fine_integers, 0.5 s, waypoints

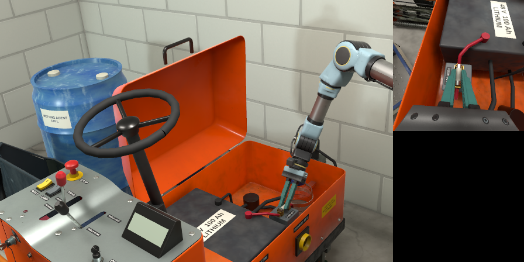R 579 -425 9, 44 46 -77, 72 -70 0, 12. Camera 879 999 1060, -1 -89 -45, -99 5 -9
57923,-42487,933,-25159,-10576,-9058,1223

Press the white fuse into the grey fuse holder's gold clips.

58122,-42234,-901,-25315,-10656,-8807,48
